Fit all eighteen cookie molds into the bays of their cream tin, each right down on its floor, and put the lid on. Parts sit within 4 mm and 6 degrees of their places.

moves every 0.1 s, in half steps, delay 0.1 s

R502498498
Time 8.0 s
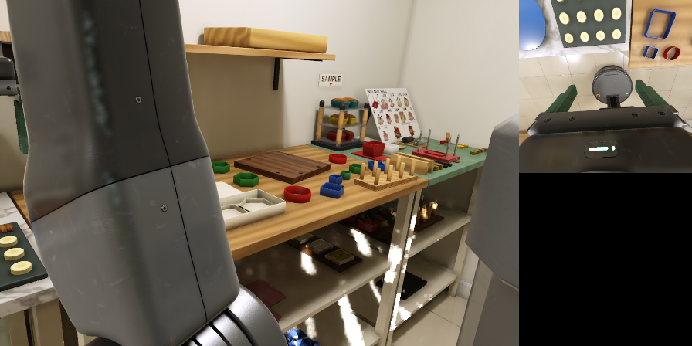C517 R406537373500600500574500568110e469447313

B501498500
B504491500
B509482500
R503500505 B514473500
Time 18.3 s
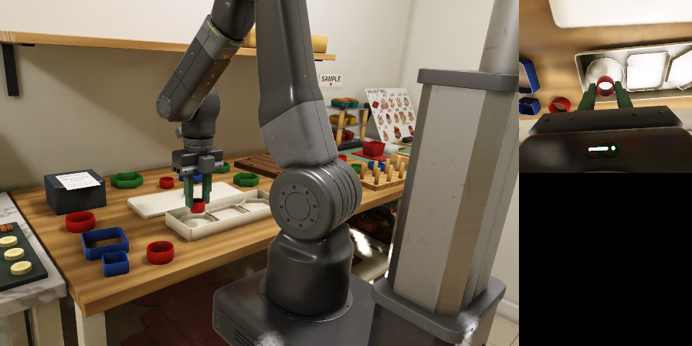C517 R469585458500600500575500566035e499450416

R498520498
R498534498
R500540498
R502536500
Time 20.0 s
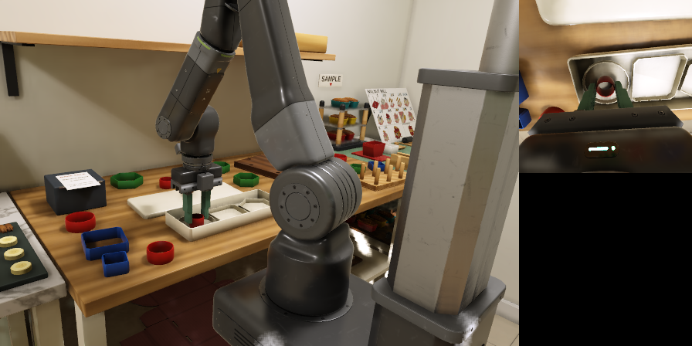C517 R468595458500600501575500566035e490454422

hold
hold
hold
hold
R502470500
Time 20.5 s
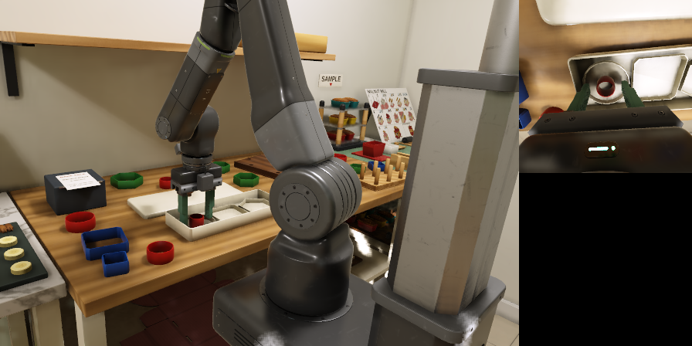C517 R468595458500600501575500566059e490454422

R499444504
R492446521
R479466543
R466478565498500500500
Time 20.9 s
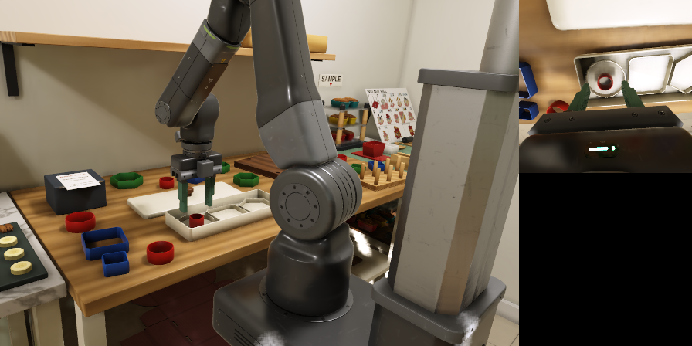C517 R467586460500600501575500566059e496451418

R459482579
R458486587
R455490589
R455494591
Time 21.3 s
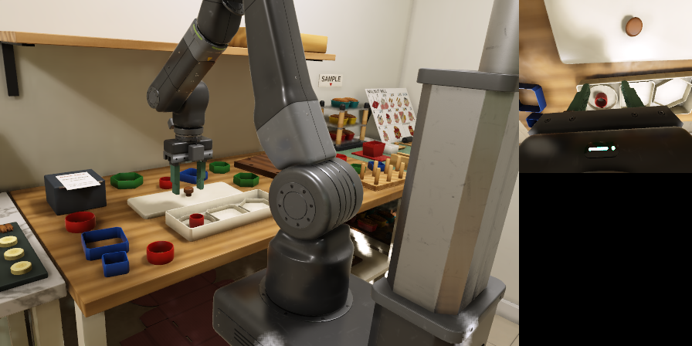C517 R459582476500600499575500566059e492454426

R455498591
R455500591
R455500591
R455502589
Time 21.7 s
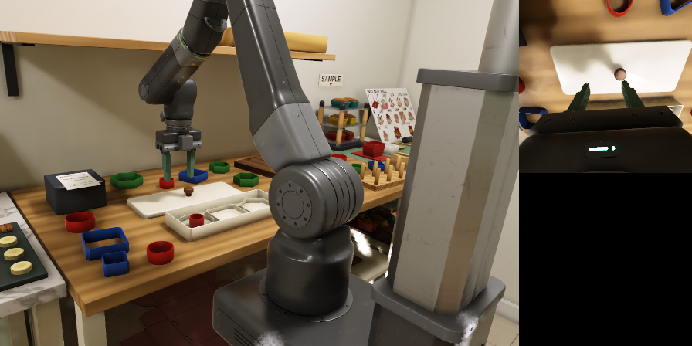C517 R449582497500600499575500566059e485461438

R458504587
R459510581
R465516572
R472518556
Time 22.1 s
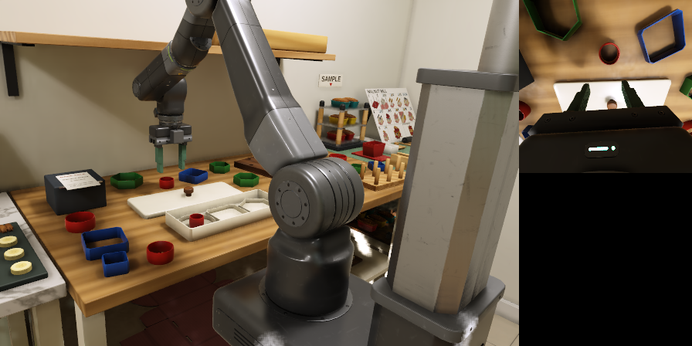C517 R440583516500600499575500566059e478472450

R480518537
R490520518
R499522506
R502514498
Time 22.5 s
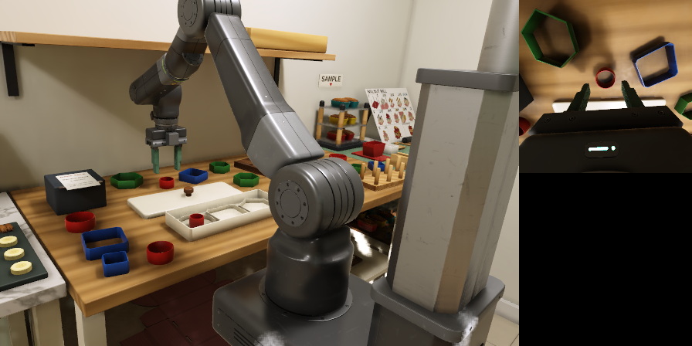C517 R435588525500600499575500566059e474480456

hold
hold
hold
hold
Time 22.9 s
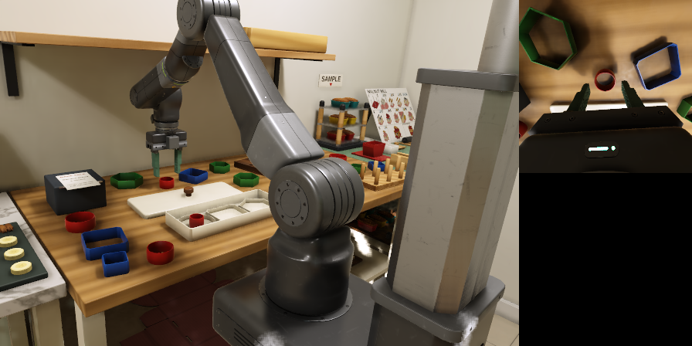C517 R435590525500600500575500566059e473481457

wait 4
R500514500
R498530500
R498532500
R500520500
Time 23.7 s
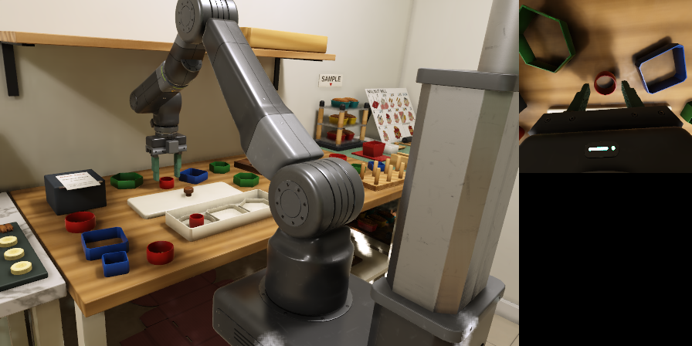C517 R435594525500600500575500566059e472482458

hold
R502500498
hold
R500498498
R500498498500500500481
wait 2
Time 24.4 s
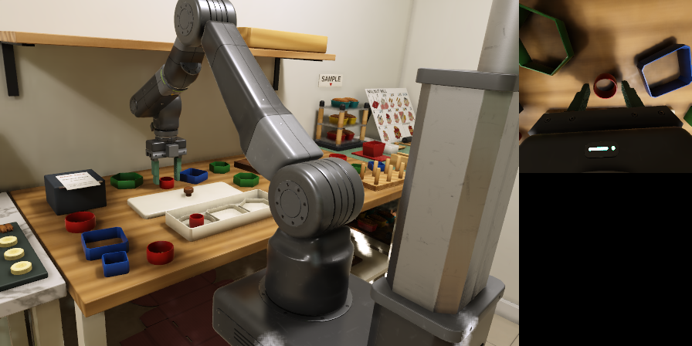C517 R435596525500600500575500566059e472484459

hold
hold
hold
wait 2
R500474498
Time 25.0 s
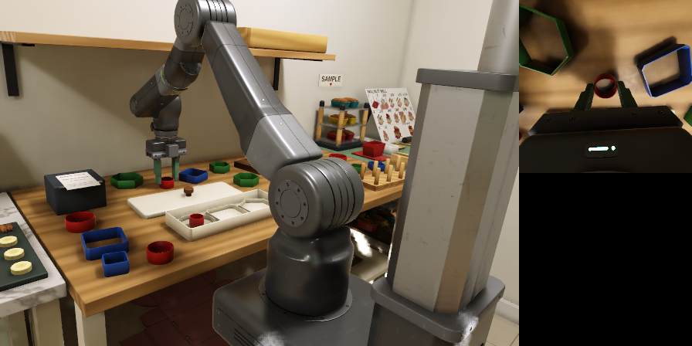C517 R435596525500600500575500566044e472484459

R503450495
R513446476
R524460454
R535466432
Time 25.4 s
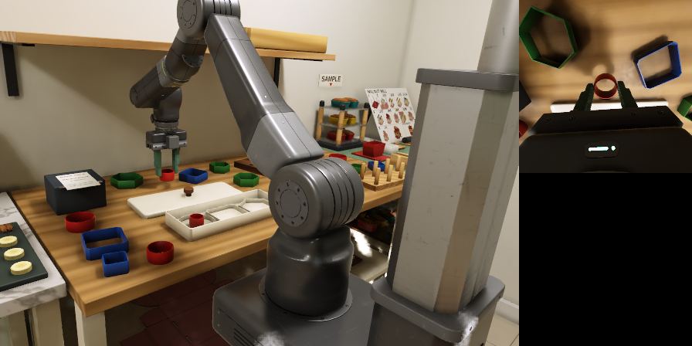C517 R436588523500600500575500566044e474479455

R542470415
R548474406
R550480404
R551482402
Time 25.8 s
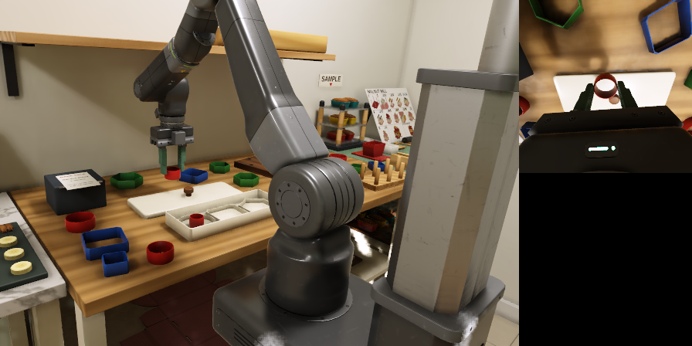C517 R444582506500600500575500566044e482466443

R551484400
R551486402
R551488402
R550492406
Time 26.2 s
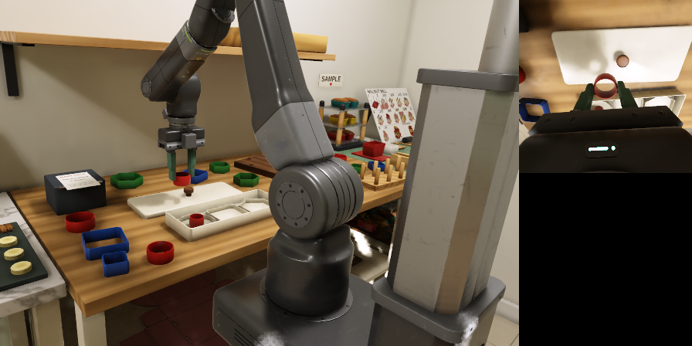C517 R455579485500600500575500566044e491455429

R547496410
R541504421
R534508434
R524512452
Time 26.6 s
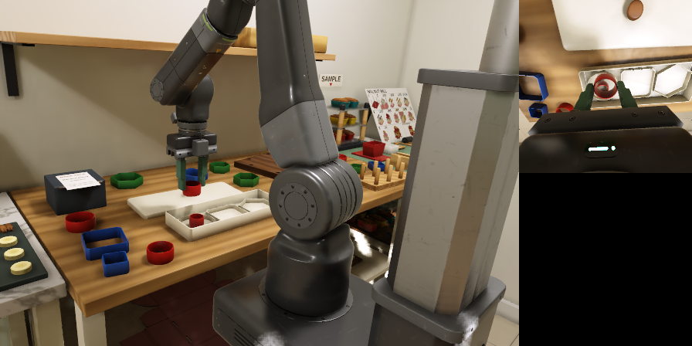C517 R465578466500600500575500566044e500449417

R517512467
R510518484
R503522495
R500520500
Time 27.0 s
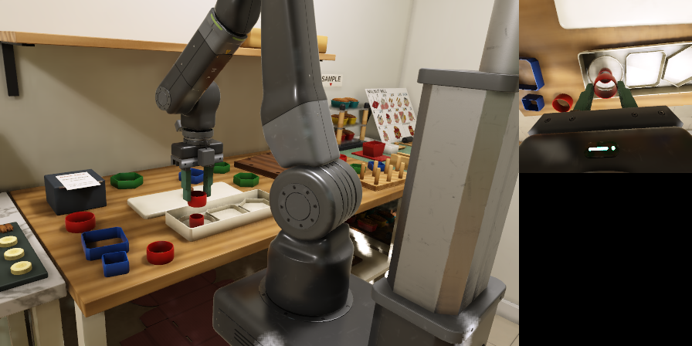C517 R469581458500600500575500566044e501448414

R500516500
hold
hold
hold
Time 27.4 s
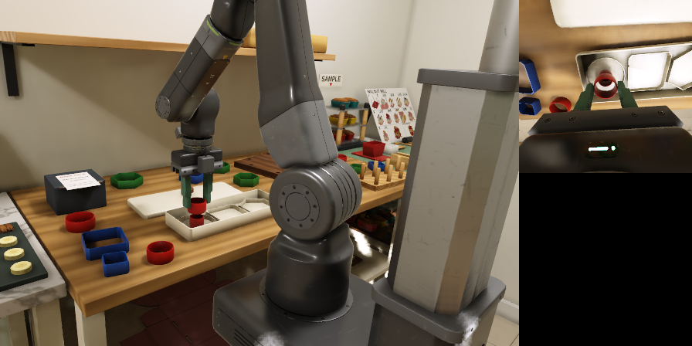C517 R468585458500600500575500566044e499450416

R502506498
R502512498
R500518500
R500524500
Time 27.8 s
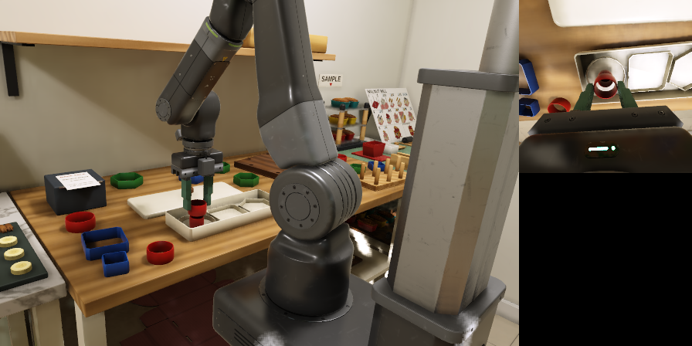C517 R469586458500600500575500566044e498450417

R502530500
R502532500
R500526500
R500518500
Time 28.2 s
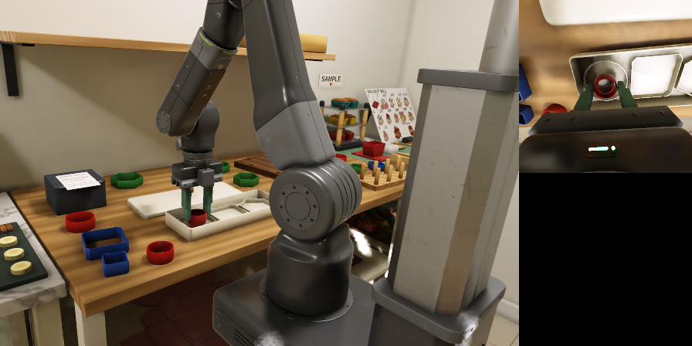C517 R469593458500600500575500566044e492453421

R502508500
R502502498
hold
hold
R500500498500500500510
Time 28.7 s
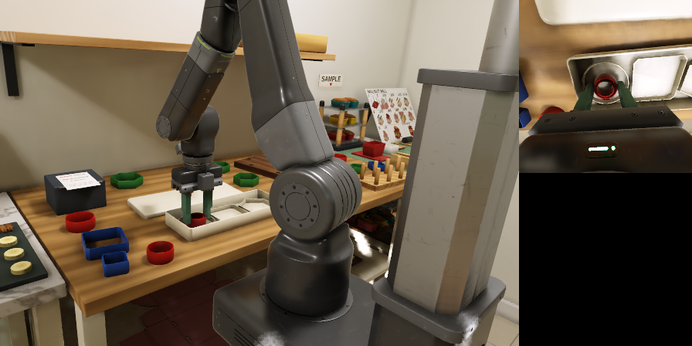C517 R468595458500600500575500566044e490454422

R500500498500500500508
hold
R502500500
hold
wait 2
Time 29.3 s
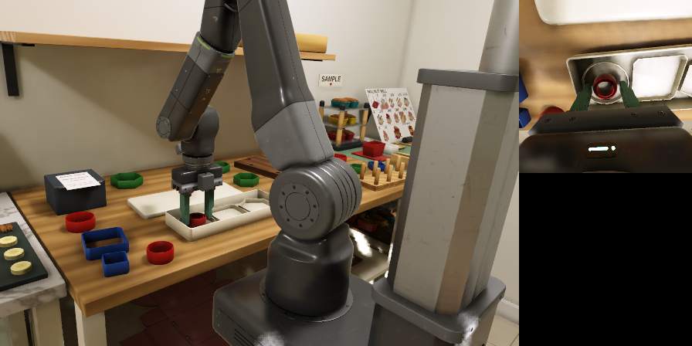C517 R469595458500600500575500566052e490454422

hold
R500470498
R504444501
R521446517
R537464538
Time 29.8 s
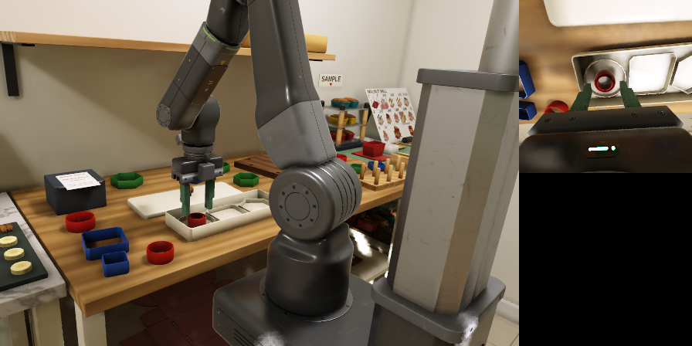C517 R469587459500600500575500566052e495451419

R553476558500498500500
R567482569500496500500
R574486575
R576492577502498500500
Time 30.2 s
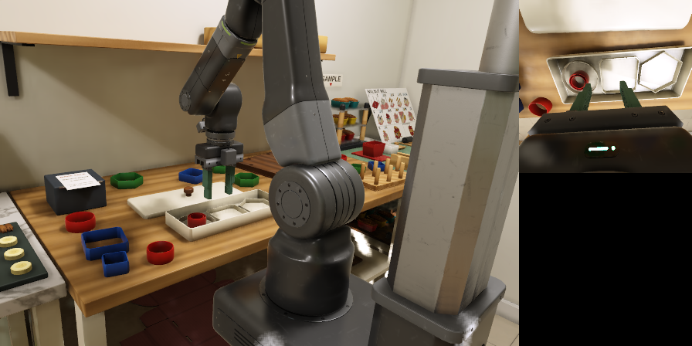C517 R482582472499600499574501567052e503449421

R576496577502496498500
R578498577500496498500
R578498579
R578498579502498498500
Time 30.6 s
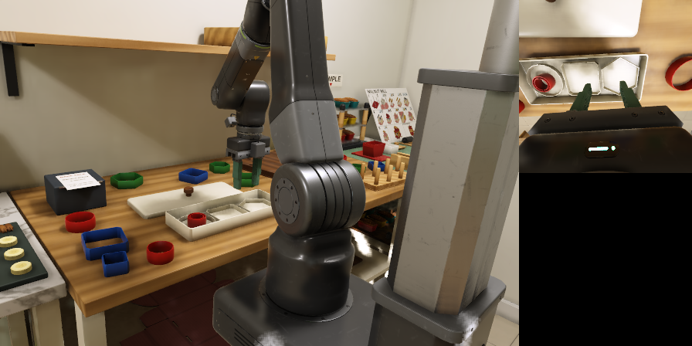C517 R499582488499600499573501569052e509451429

R576500577502496498500
R576500577
R576500579500496498500
R576498577
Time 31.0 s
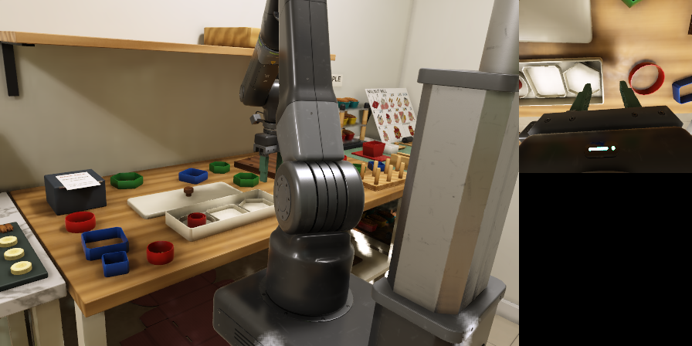C517 R515581505499600500571501570052e514454441

R576498577500498500500
R576498577502498500500
R576500577502496498500
R576498575
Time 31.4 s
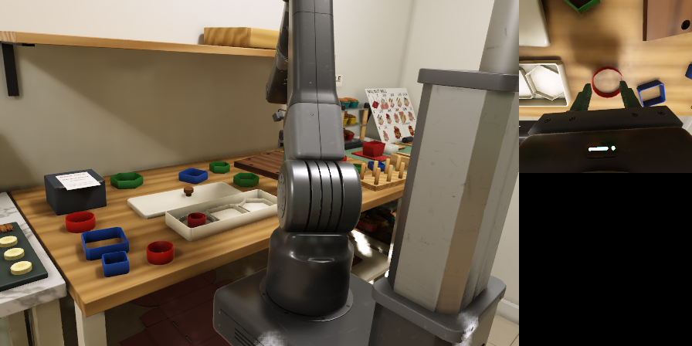C517 R532581522499600500570501572052e521460452

R576498575500498500500
R574498575500496500500
R574498577
R574498577502498498500
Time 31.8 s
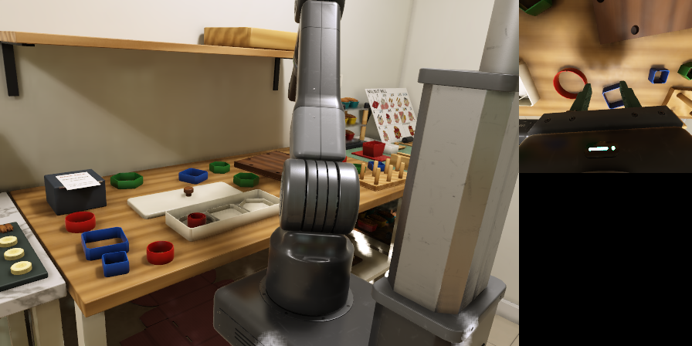C517 R549581539499600499568501574052e529469464

R576500575502498498500
R576500575502496500500
R574502575
R574504575500498498500
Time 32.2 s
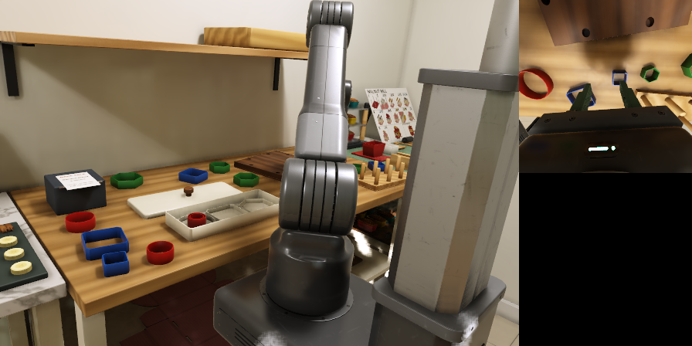C517 R566582556499600500566501575052e537480476

R569510569500498498500
R561516562502498500500
R546518546502498500500
R533518529
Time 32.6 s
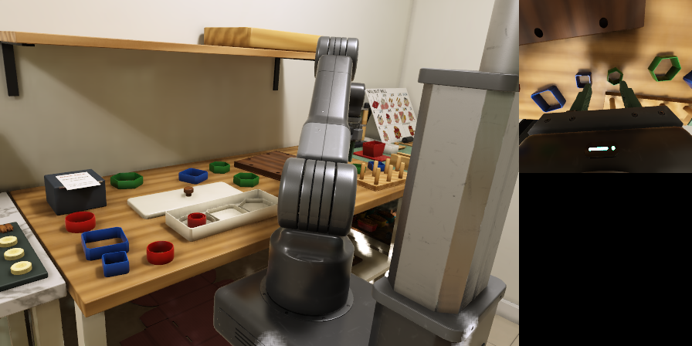C517 R580585571499600499565501576052e546498487

R516520513
R505522503
hold
R498502498
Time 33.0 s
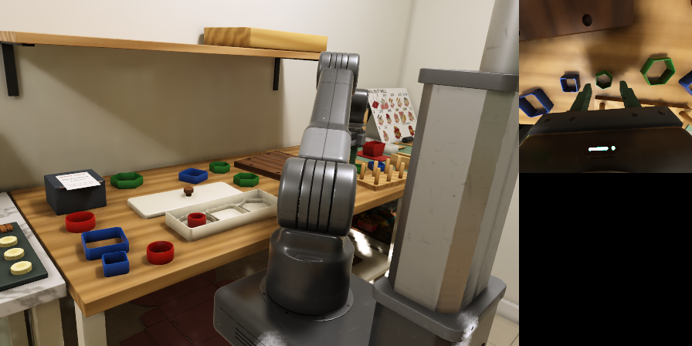C517 R584590574500600500565501576052e548506491

hold
hold
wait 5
R497502495500512500497
R495506495500524500500
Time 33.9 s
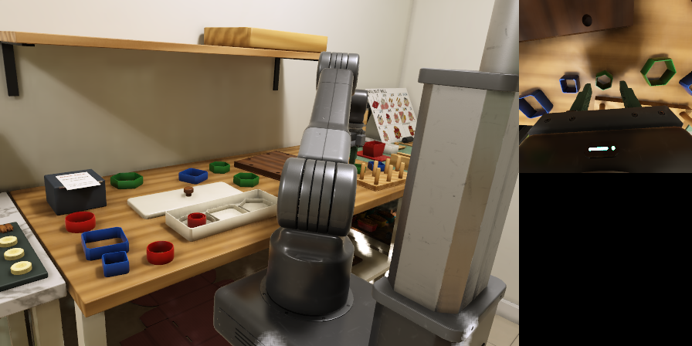C517 R583590574500600500565500576052e548506491

R495508495500528500500
R495510497500528500500
R496512497500518500500
R498516498
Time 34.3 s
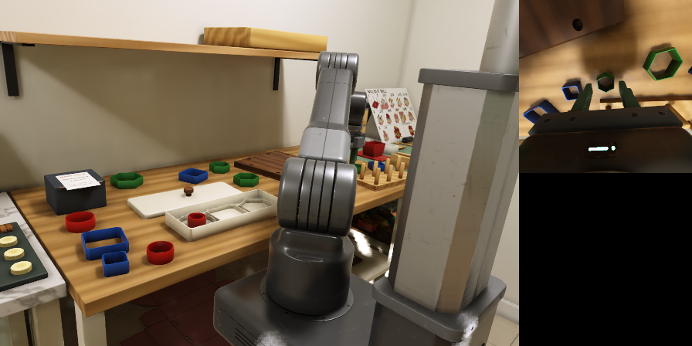C517 R582592573500600500578501562049e548507491

R501516496
R501514496
hold
R498502498
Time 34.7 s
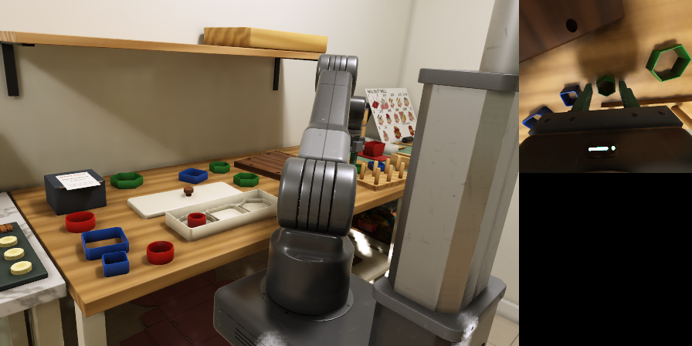C517 R582595573500600499580501560049e548508492

hold
hold
R500498498502500500481
hold
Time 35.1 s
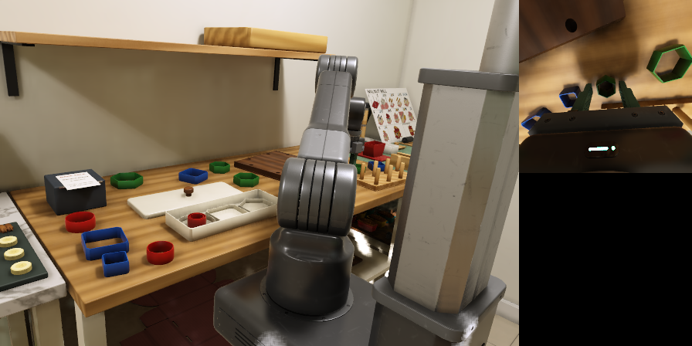C517 R582596573500600500580501560049e548508492

R501496496
hold
hold
hold
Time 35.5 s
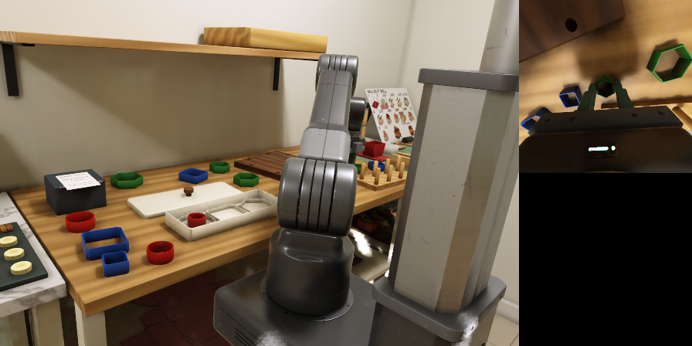C517 R582596573499600500580500560034e548508492

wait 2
R500472498
R497450495
R484448480
R467462461
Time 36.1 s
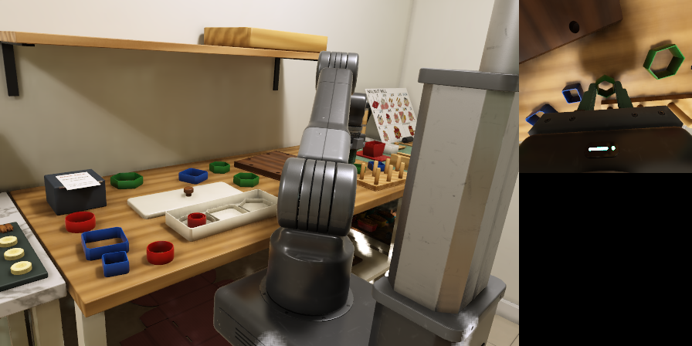C517 R582591573499600500580500560034e548505491

R452468445500498500500
R440472433
R436478425498498500500
R432482423498498500500
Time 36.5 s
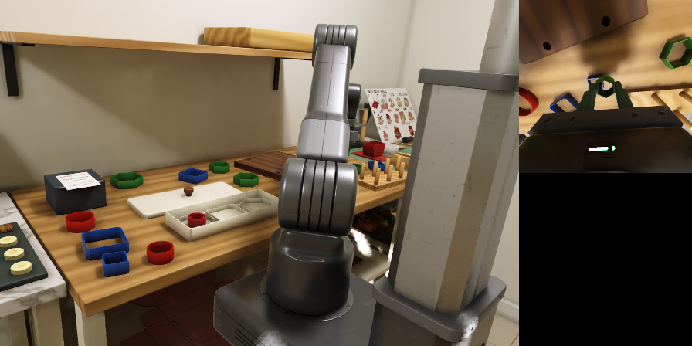C517 R572584563500600501579500561034e542489482

R432486423500498500500
R432488423500498500500
R432490423
R432490423
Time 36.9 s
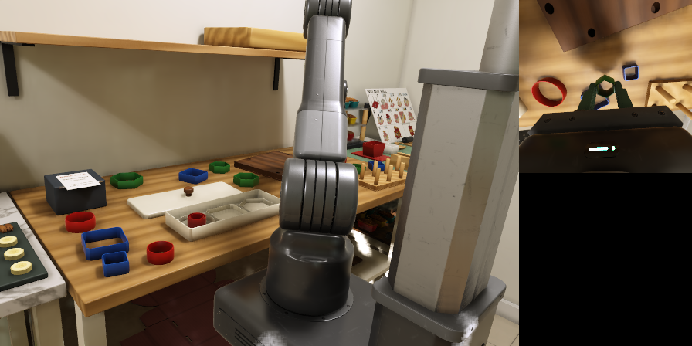C517 R558581547500600501578500562034e534474470

R432488423500498500500
R430488422
R430490422500498502500
R432492423498498502500
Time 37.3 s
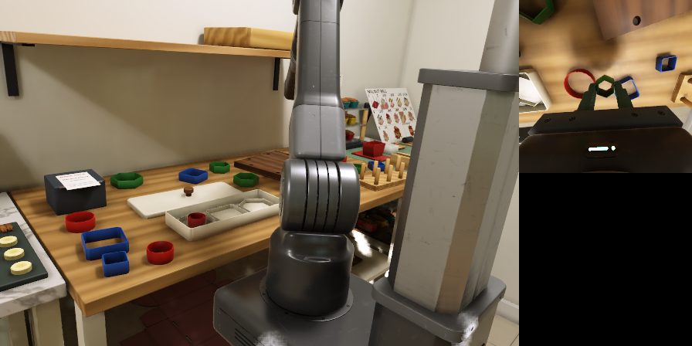C517 R542579530500600501578499563034e526464458

R432492423498498500500
R432492423500498500500
R432492423
R432492423500498502500
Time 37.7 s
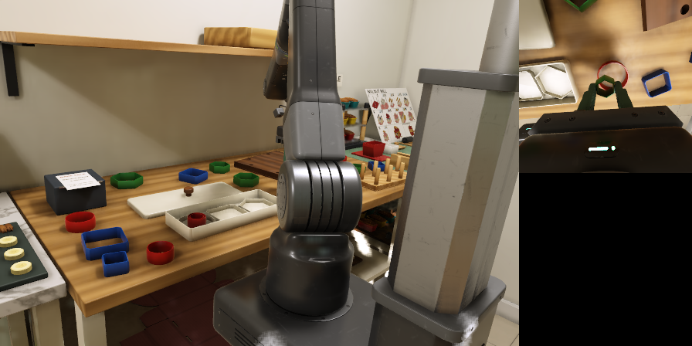C517 R527578514500600500577499564034e520456446

R434496425
R437502430500498500500
R445508438
R456512448
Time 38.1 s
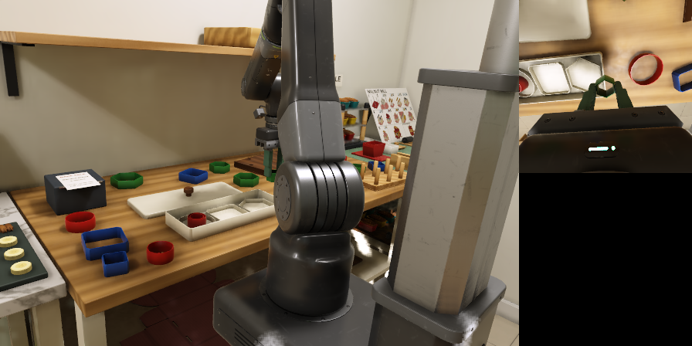C517 R513577499500600501576499565034e515452434

R467512463498498502500
R477512475
R488518487
R497522495
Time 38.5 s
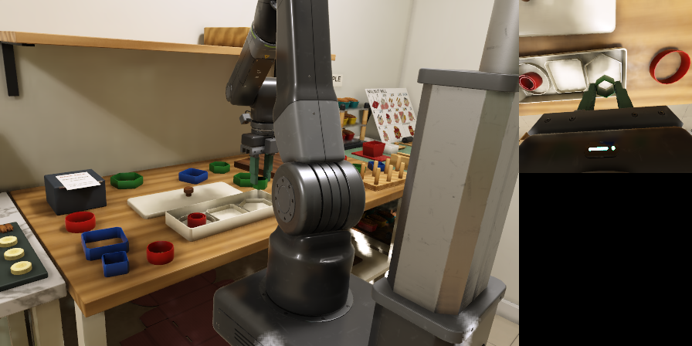C517 R505580490500600500575500566034e512451431

R500520498
R502514500
R500508498
R500502498
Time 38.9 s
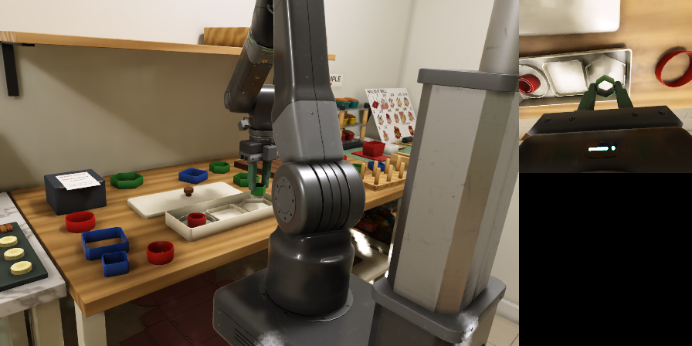C517 R505584490500600500575500566034e511452434

hold
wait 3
R500500500
hold
hold
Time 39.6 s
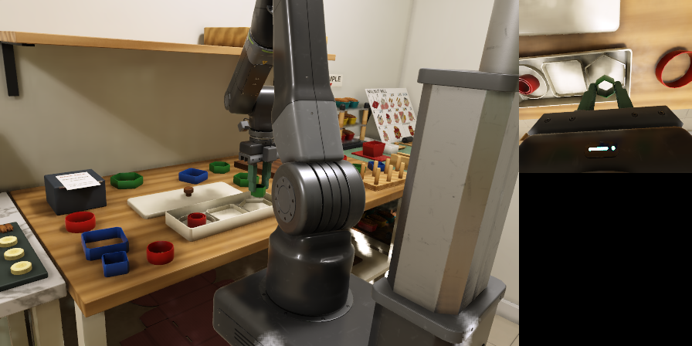C517 R505585490500600500575500566034e510452434

hold
R502510498
R502520498
R500532500
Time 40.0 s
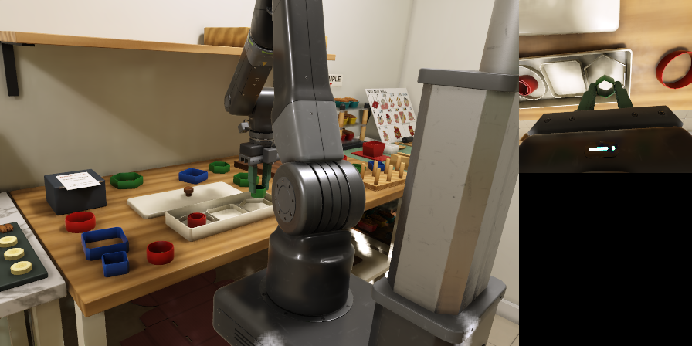C517 R505586490500600500575500566034e510453435

R498540498
R500536498
R500524498502500500500
R500512498
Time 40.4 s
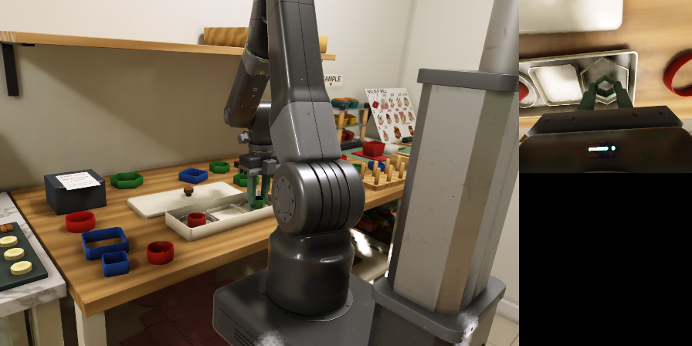C517 R505594490500600499575500566034e507456442

hold
hold
R500500498500500500524
hold
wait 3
